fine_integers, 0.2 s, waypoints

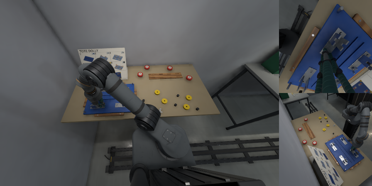R 383 451 40, 1 -1 -100, 23 97 0, 17. Base. Camera 11 164 734, 56 -4 -83, -6 -100 0
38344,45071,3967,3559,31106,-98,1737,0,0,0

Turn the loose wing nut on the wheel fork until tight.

38382,45145,3975,10743,29424,-135,126,0,6,0
